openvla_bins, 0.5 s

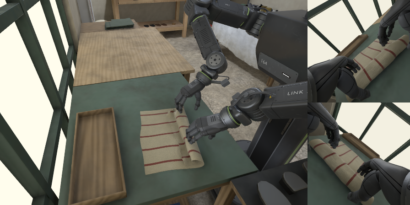R 136 25 726, -5 87 49, -95 11 -29, 56, tips 12 5 104, 17 73 105, 3 73 105, -10 73 102, -23 74 92. L 155 111 614, -8 70 71, 100 10 2, 56, tips 13 -5 104, 18 -73 105, 3 -73 105, -11 -73 103, -23 -75 91. Base. Camera 527, 0 -79 -61

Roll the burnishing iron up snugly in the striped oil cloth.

124 142 138 128 128 128 174 128 128 128 128 128 128 128 128 128 128 128 128 128 128 128 124 142 138 128 128 128 176 128 128 128 128 128 128 128 128 128 128 128 128 128 128 128 128 128 128
